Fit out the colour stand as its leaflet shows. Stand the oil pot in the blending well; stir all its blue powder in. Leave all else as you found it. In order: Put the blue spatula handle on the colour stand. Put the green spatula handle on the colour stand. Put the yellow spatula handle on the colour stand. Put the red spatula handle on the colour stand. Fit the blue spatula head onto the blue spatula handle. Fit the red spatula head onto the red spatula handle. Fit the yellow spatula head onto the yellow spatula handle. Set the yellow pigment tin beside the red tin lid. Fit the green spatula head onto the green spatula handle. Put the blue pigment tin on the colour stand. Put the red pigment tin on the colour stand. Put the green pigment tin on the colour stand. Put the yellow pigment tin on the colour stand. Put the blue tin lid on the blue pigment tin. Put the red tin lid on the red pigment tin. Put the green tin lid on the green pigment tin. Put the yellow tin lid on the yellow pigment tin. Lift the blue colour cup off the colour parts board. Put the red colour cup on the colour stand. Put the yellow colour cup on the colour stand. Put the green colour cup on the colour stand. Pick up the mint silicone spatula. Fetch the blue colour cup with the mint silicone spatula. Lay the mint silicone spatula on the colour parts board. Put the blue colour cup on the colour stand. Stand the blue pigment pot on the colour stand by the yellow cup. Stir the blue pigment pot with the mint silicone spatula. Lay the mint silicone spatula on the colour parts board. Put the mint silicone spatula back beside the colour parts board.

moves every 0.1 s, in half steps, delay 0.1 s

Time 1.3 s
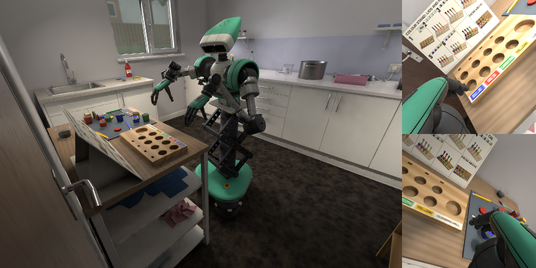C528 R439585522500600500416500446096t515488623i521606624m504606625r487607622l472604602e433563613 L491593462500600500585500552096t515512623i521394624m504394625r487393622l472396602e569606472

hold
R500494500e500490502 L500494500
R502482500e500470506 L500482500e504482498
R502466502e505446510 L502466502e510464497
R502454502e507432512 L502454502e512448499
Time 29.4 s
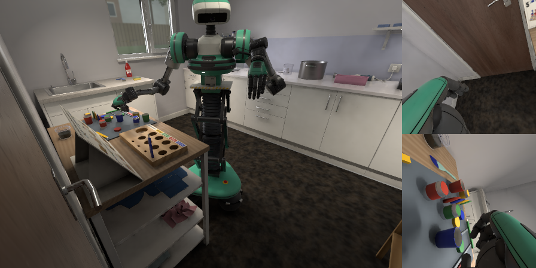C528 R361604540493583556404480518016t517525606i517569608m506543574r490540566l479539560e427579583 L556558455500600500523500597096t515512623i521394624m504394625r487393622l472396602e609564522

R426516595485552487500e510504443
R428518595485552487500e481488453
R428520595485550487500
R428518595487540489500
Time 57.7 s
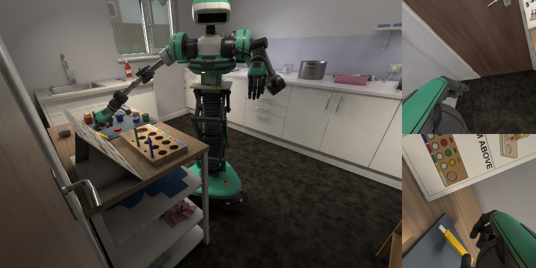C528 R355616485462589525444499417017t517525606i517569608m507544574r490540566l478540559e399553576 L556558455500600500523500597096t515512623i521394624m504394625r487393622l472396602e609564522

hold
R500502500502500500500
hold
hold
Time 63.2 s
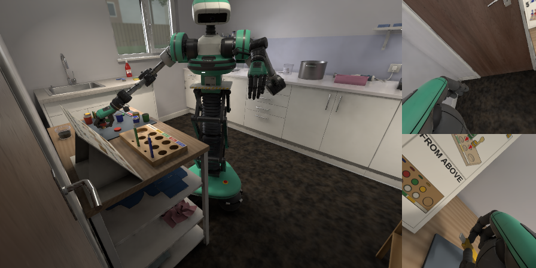C528 R360607480469595500421474445003t518534606i519558608m507545564r490543557l479541551e403559579 L556558455500600500523500597096t515512623i521394624m504394625r487393622l472396602e609564522

R535450486458534499500t500506497i501493496
R543458481458534497500
R549464479458534497500t500507497i501492496e533534484
R553470476456534499500e536536476
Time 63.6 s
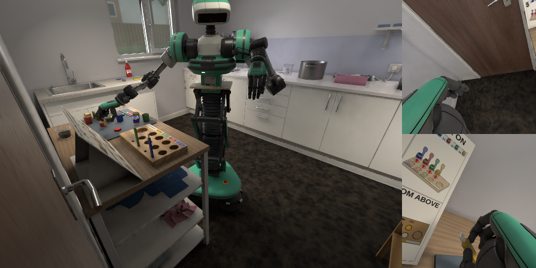C528 R367597476469593479410464475003t518534606i519558608m507545563r489543556l478542551e409566578 L556558455500600500523500597096t515512623i521394624m504394625r487393622l472396602e609564522

R555476476456534499500
R556482474458534497500
R556484472458534497500
R558490472458534499500
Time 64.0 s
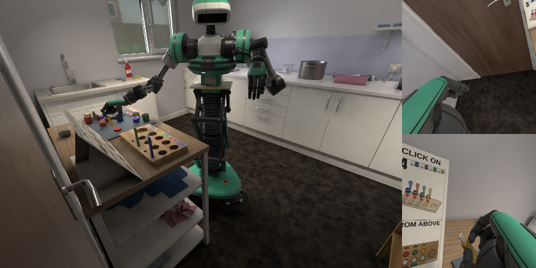C528 R378592470463584460407463509003t517534606i519558608m507545563r489543556l478542551e419573571 L556558455500600500523500597096t515512623i521394624m504394625r487393622l472396602e609565522

R560494472456534499500t501506497
R560496472456534499500i501493497
R560496472456534497500t501505498i501494497e559516452
R560496472456534497500t500503499i500496498e557510450
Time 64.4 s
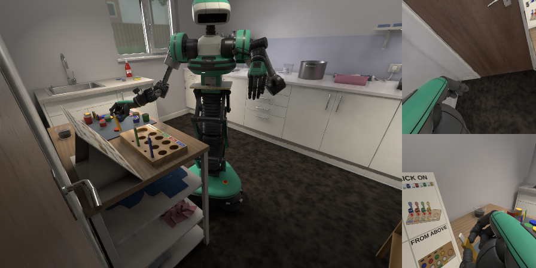C528 R389590464453570447413473541003t518534606i519558608m507545563r489543556l478542551e431578562 L556558455500600500523500597096t515512623i521394624m504394625r487393622l472396602e609565522

R558496472456534499500m500500502r500500501l500499501
R556500472460532499500r500499502
R552502475464528498500m500499502
R541504479472520498500
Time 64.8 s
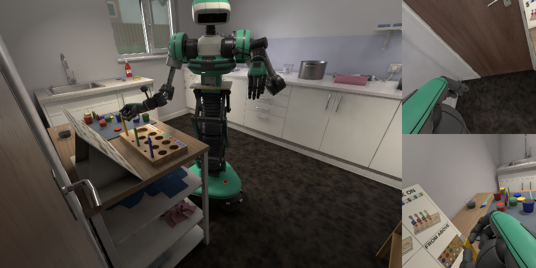C528 R401589459441555441425490566003t518533607i518558608m507545564r490542557l478541552e443579552 L556558455500600500523500597096t515512623i521394624m504394625r487393622l472396602e609565522

R527508486482514499500
R516508493492508499500
R508504495496504498500
hold
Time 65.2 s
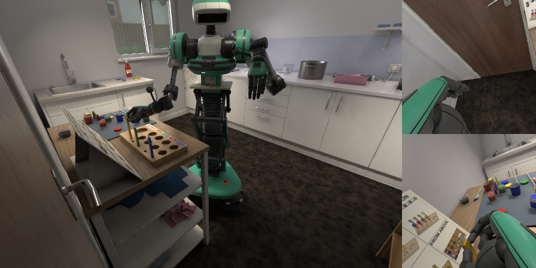C528 R406590456436548440431499573003t518533607i518558608m507544565r490542558l478541552e447578549 L556558455500600500523500597096t515512623i521394624m504394625r487393622l472396602e609565522

R502500500498500500500
hold
hold
hold
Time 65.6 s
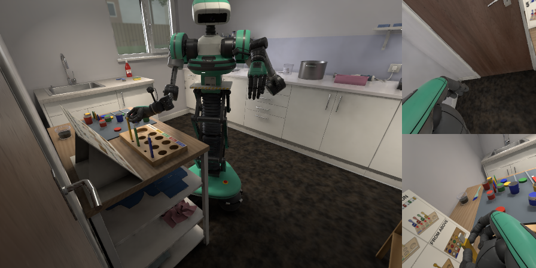C528 R406590456436548440432500573003t518533607i518558608m507544565r490542558l478541552e447578549 L556558455500600500523500597096t515512623i521394624m504394625r487393622l472396602e609565522

R498502502
R498504502502498498500
R500504504504498498500
R500504504504496498500
R500506504
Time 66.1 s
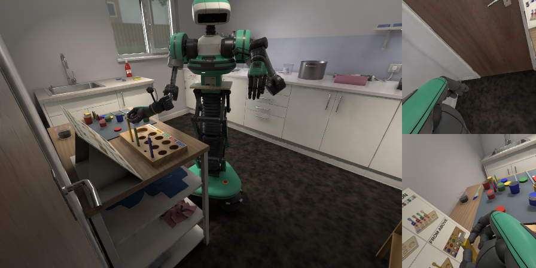C528 R406591456437549440431499572003t518533607i518558608m507544565r490542558l478541552e447579550 L556558455500600500523500597096t515512623i521394624m504394625r487393622l472396602e609565522

R500510502
R500510500
R500508500502500500500
R500508500
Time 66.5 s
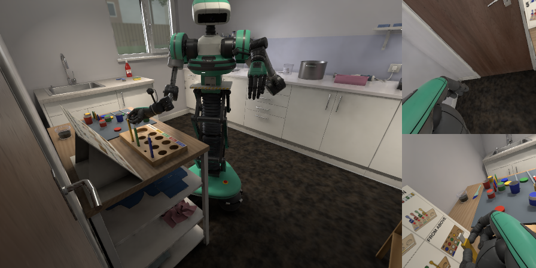C528 R406593457438550440430499571003t518533607i518558608m507544565r490542558l478541552e447579550 L556558455500600500523500597096t515512623i521394624m504394625r487393622l472396602e609565522

R500510500
R500512500
R500512500
R500510502
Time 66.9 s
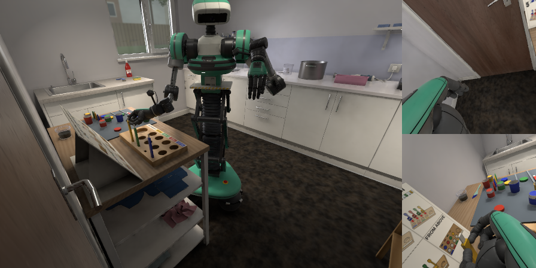C528 R406595456438550440430499571003t518533607i518558608m507544565r490542558l478541552e448579550 L556558455500600500523500597096t515512623i521394624m504394625r487393622l472396602e609565522

R500510502
R500512500
R500514500
R500512500
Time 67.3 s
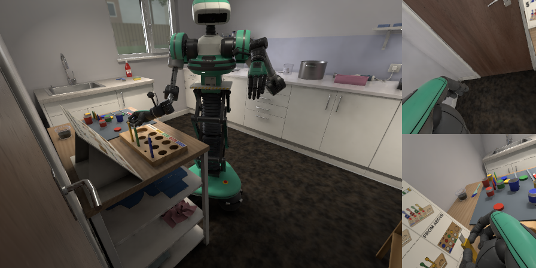C528 R406598457438550440430498571003t518533607i518558608m507544565r490542558l478541552e448579550 L556558455500600500523500597096t515512623i521394624m504394625r487393622l472396602e609565522

R500510500
R500510500
R500510500
R500500500t500504498i501495498m500500501l501500501
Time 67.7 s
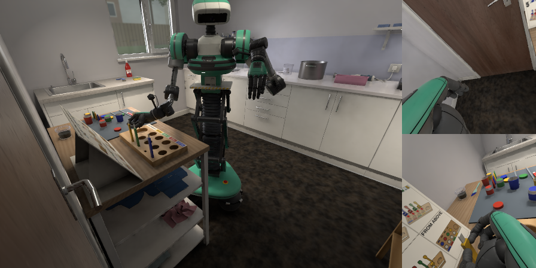C528 R406599456438550440430499571003t518533607i518558608m507544565r490542558l478541552e448579550 L556558455500600500523500597096t515512623i521394624m504394625r487393622l472396602e609565522

Rm500501500l501500500
Rm500501499r500501499
hold
hold
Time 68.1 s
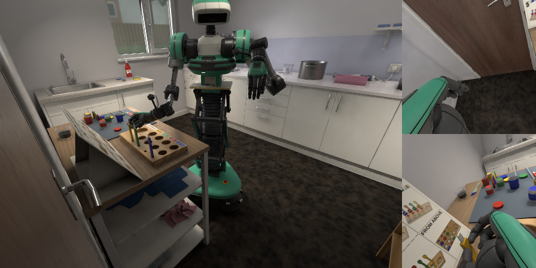C528 R406599456438550440430499571003t518533607i518558608m507545564r490543557l478541552e448579550 L556558455500600500523500597096t515512623i521394624m504394625r487393622l472396602e609565522

R500498502
Rl500500499
Rt500502499i501498499
R500502500t500499500i500501500l500500501
Rl500500501
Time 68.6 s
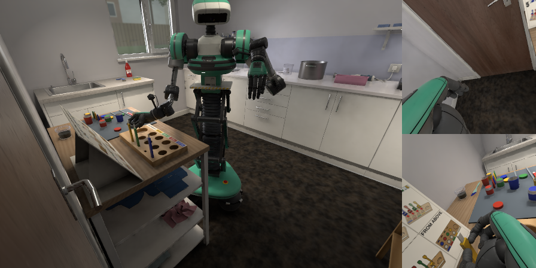C528 R406599457438550440430499571003t518533607i519558609m507545564r490543557l478541552e448579550 L556558455500600500523500597096t515512623i521394624m504394625r487393622l472396602e609565522

Rt500498500i499502500
Rt500497501i499502500
Rt500495501i500504500
R504486506500498500500t500496500i500506500m500499504r500500502l500500502
R513468513502496500500t500501499i500502499m500499507r501497504l501498503
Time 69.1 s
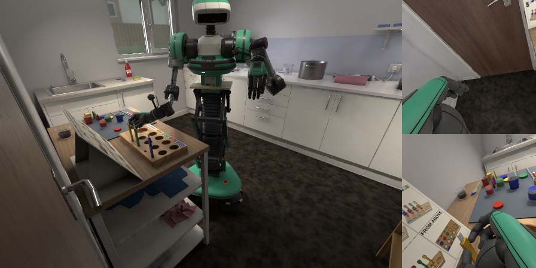C528 R406599457438550440430499571010t518529607i518562609m507545564r490543557l478541552e448580551 L556558455500600500523500597096t515512623i521394624m504394625r487393622l472396602e609565522

R513440515508490499500t499499499i499504499m500499507r500499504l501498504
R507414510512482499500m499500506l501499502
R496394506516476499500t500498500r500500502l500500502
R490386507520472501500r500500502e458492505
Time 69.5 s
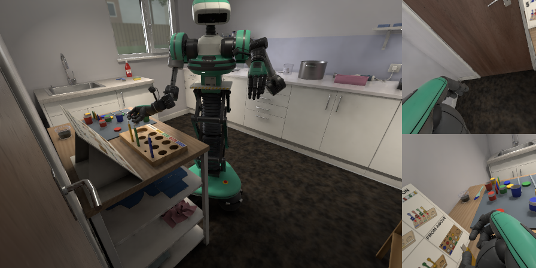C528 R408586459444554438424495564012t517527606i517566608m506544573r490541562l478539556e445580554 L556558455500600500523500597096t515512623i521394624m504394625r487393622l472396602e609565522

R485382509520472501500m500500501r500500502l501499502e452486499
R479384509520470501500r500500502l501500502e449480493
R465390514520470501500r500500502e449478491
R447398518520472501500l500500501e443474494
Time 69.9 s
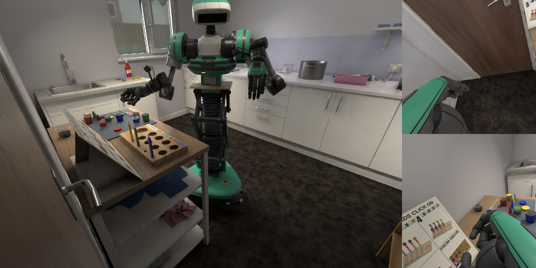C528 R405563461457563436412487546013t518527606i517567608m506544574r490541564l479539558e435577553 L556558455500600500523500597096t515512623i521394624m504394625r487393622l472396602e609565522

R426424527520472501500r500499501l500500501
R406452536520472499500r500499501
R403484554520470499500
R413502572520470501500e450496587
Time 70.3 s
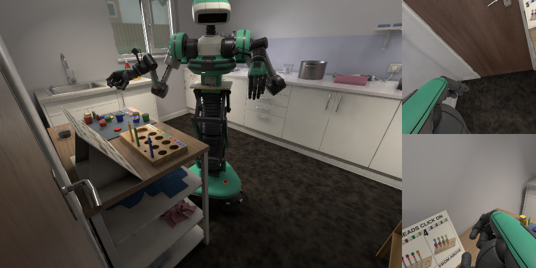C528 R390550466470572438405482526013t518527607i517567608m506544574r490540566l479539559e423573559 L556558455500600500523500597096t515512623i521394624m504394625r487393622l472396602e609565522

R427518585520470501500e459500605
R440526592520472501500e475500612
R450534597520472501500
R458534599520472501500
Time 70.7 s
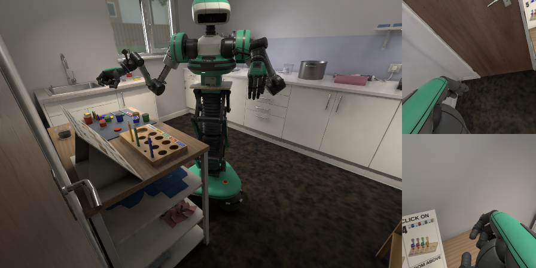C528 R376555484482580443402480503013t518527607i517567608m506544574r490540566l479539560e418573581 L556558455500600500523500597096t515512623i521394624m504394625r487393622l472396602e609564522

R464540599520470499500
R468542598520470499500
R473546600520472501500
R479548602520472501500
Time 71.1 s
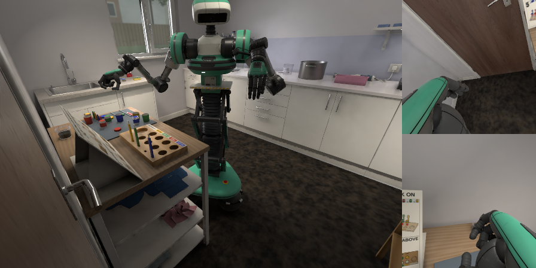C528 R369563504493588452404481479013t518527607i517567608m506544574r490540566l479539560e423573601 L556558455500600500523500597096t515512623i521394624m504394625r487393622l472396602e609564522

R484550599520472501500e538486586
R490552599520470499500
R498556598520470499500
R504556598520472499500
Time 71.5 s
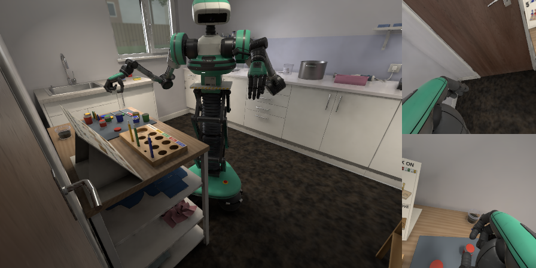C528 R366573525501593464410485458013t518527607i517567608m506544574r490540566l479539560e431570617 L556558455500600500523500597096t515512623i521394624m504394625r487393622l472396602e609565522

R510558596520472501500
R516560593522470501500
R518564591522470501500
R520566589520470499500
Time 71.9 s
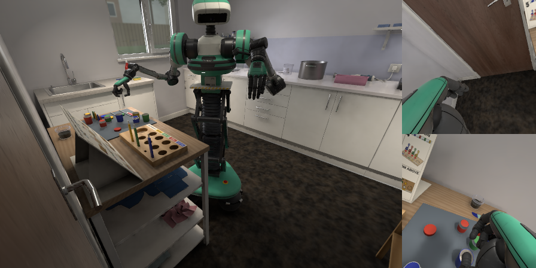C528 R369586545506598479421492439013t518527607i517567608m506544574r490540566l479539560e441565629 L556558455500600500523500597096t515512623i521394624m504394625r487393622l472396602e609565522

R520572585516476499500
R519580577512482499500
R514590557508490499500
R508594534
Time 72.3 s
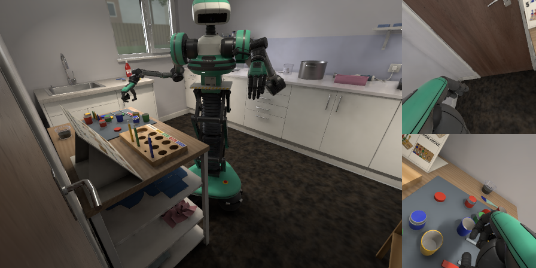C528 R372601562509599490431499427013t518527607i517567608m506544574r490540566l479539560e451562635 L556558455500600500523500597096t515512623i521394624m504394625r487393622l472396602e609565522

R503582514502498500500
R500560504
R500536500
R500520500
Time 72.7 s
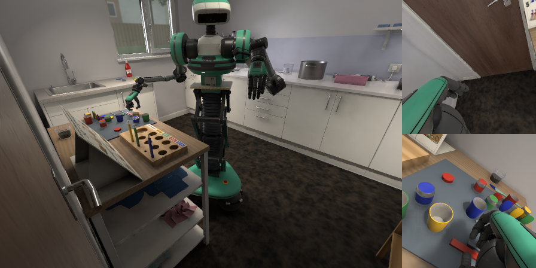C528 R373616565509599491432500426013t518527607i517567608m506544574r490540566l479539560e453564633 L556558455500600500523500597096t515512623i521394624m504394625r487393622l472396602e609565522

R500510500
R500504500
hold
hold
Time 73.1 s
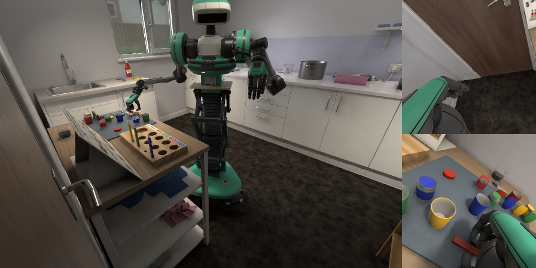C528 R373618565509599491432500426013t518527607i517567608m506544574r490540566l479539560e454565633 L556558455500600500523500597096t515512623i521394624m504394625r487393622l472396602e609565522

hold
R498502494500502500500
R495506486
R495510484
R495516486
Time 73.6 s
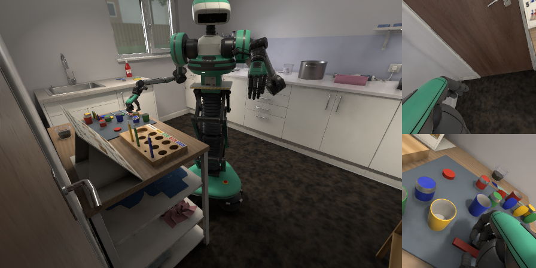C528 R372619563509599491432500427013t518527607i517567608m506544574r490540566l479539560e452566632 L556558455500600500523500597096t515512623i521394624m504394625r487393622l472396602e609565522

R495524490500502500500
R498526494
R498522498
R500518500
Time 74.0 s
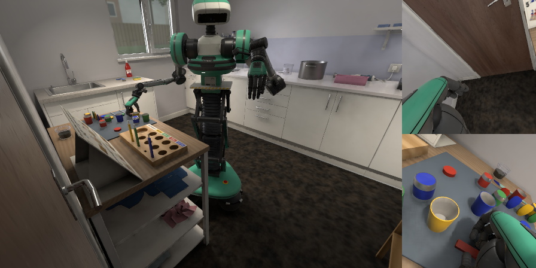C528 R372624562509599491431500428013t518527607i517567608m506544574r490540566l479539560e452567630 L556558455500600500523500597096t515512623i521394624m504394625r487393622l472396602e609565522

R500514500
R500510500
R500504500
hold
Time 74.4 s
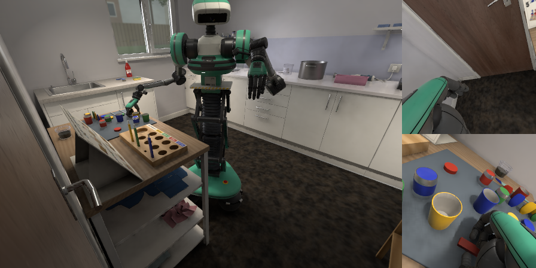C528 R372626562509599491431500428013t518527606i517567608m506544574r490540566l479539560e452568630 L556558455500600500523500597096t515512623i521394624m504394625r487393622l472396602e609565522

hold
R500500500
R500502500
R500504500
hold
Rt500505500i501495500
R500504500
hold
Ri500495500
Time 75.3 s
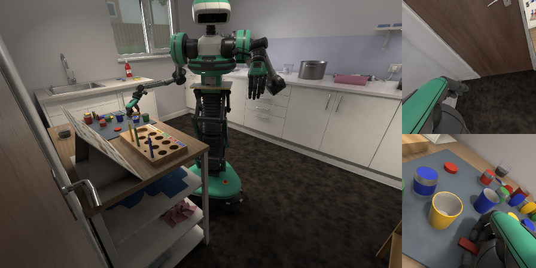C528 R372626562509599491431500428009t518529606i518563608m506544574r490540566l479539560e452568630 L556558455500600500523500597096t515512623i521394624m504394625r487393622l472396602e609565522

Ri500495500
Ri500495500
R500506500t500503500i501495500
Rt500504500i501495500
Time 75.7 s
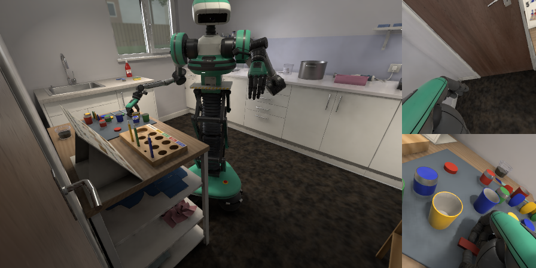C528 R372626562508599491431499428005t518531606i518559608m506544574r490540566l479539560e452568630 L556558455500600500523500597096t515512623i521394624m504394625r487393622l472396602e609565522

Rt500499500i500499500
R500504500t500502499i500498498m500500499l500500499
Rt501505498i501495497m500500497r500500497l501500497
Rt501507498i501494497
R500504500m500500497r500500497
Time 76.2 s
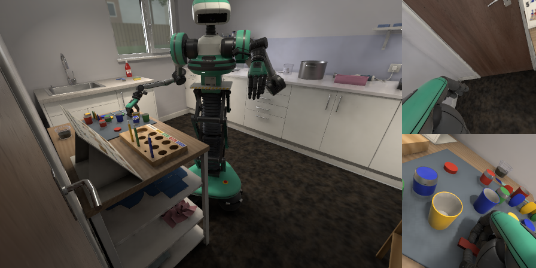C528 R372626562509599491431500428003t518533606i519558608m506544572r490540564l479539557e452568630 L556558455500600500523500597096t515512623i521394624m504394625r487393622l472396602e609565522

Ri501493497m500500497r500500497l501501497
R500506500m500500497
Rt500506497m500500497r500500497
Rm500500497r500500497l500500498
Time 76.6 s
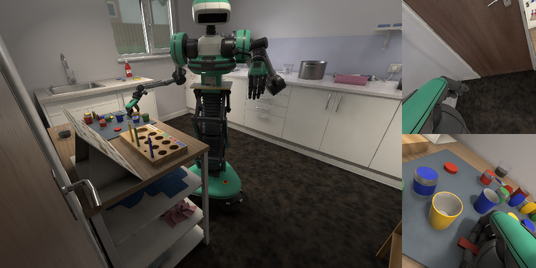C528 R372626562508599491431499428003t518533606i518558608m506544568r490540561l479540554e452568629 L556558455500600500523500597096t515512623i521394624m504394625r487393622l472396602e609565522

hold
Rm500500497r500501497l500500498
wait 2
R502506504m500501498r499501499l500501499
R506506506
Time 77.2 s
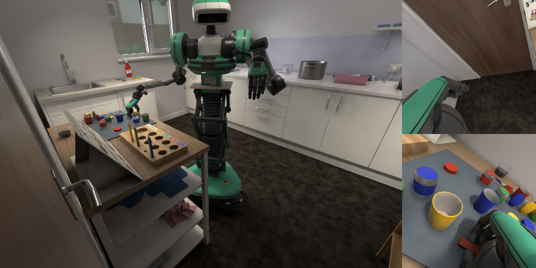C528 R372626562508599491431499428003t518533606i518558608m506544564r490541557l479540552e452568630 L556558455500600500523500597096t515512623i521394624m504394625r487393622l472396602e609565522

R513506513
R517504519502500498500r500502499l500501499
R522504525
R522506525
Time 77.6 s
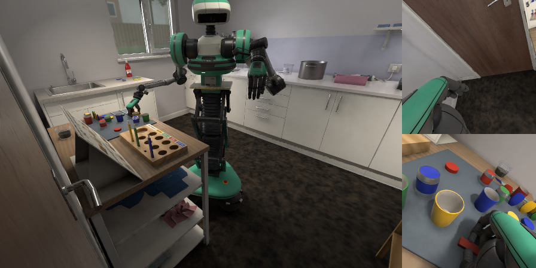C528 R374626564509599491431500428003t518534606i518559608m506545563r490542556l478541551e455567631 L556558455500600500523500597096t515512623i521394624m504394625r487393622l472396602e609565522

R519506521
R513506515
R509506509
hold
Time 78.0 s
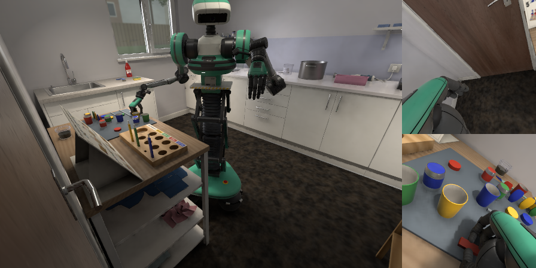C528 R377626567508599491431499428003t517534606i518559608m506545563r490543556l478542551e458565633 L556558455500600500523500597096t515512623i521394624m504394625r487393622l472396602e609565522

hold
hold
R502504504t501503499i501496498
R502502502t501500500i500499500
R502502502t500499500i500501500
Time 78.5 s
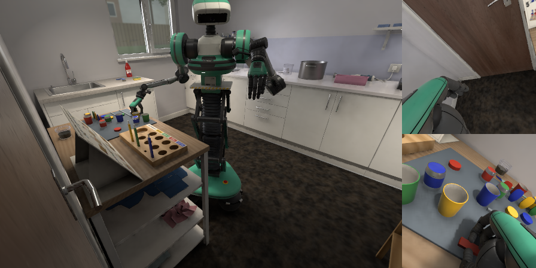C528 R377626568509599491431500428003t518534606i519559608m506545563r490543556l478542551e458565633 L556558455500600500523500597096t515512623i521394624m504394625r487393622l472396602e609565522

Rt500498500i500502500
Rt500497500i500503500
R500498502t500497500i500503500
R498484502t499492501i498509500m500499504r500499504l500499503
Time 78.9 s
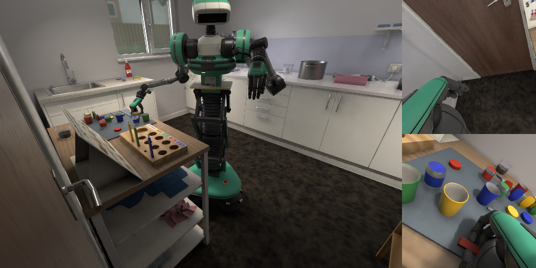C528 R377626568509599492431500428006t518531606i519560607m506545563r490543556l478542551e458565633 L556558455500600500523500597096t515512623i521394624m504394625r487393622l472396602e609565522

R494466506498500498500t499496500i498506500m500499506r500498504
R474458530496500494500i499504500m500498507r500497505l501498506
R454462559493500492500t500501500m500500506r500499505l500499503
R441474578491498491500i500499500m500500505r500499504l500500503
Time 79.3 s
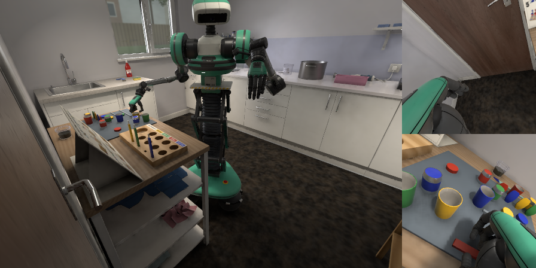C528 R374620572511599490431500428013t517527606i517567607m506543569r490540561l478540555e455562636 L556558455500600500523500597096t515512623i521394624m504394625r487393622l472396602e609565522

R439484578489498491500m500501504r500500504l500500502
R452496559491500493500r500500502
R468504538496500494500r500500502l500500502
R483508519l501500501
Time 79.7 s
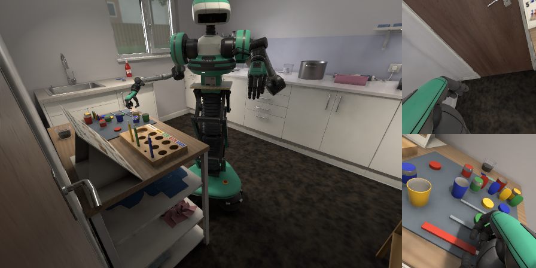C528 R364617585517597484431500427013t517527606i517567608m506544574r490540565l478540558e448560636 L556558456500600500523500597096t515512623i521394624m504394625r487393622l472396602e609565522

R491504511l501500501
R496502504
Rl500499501
R500500502
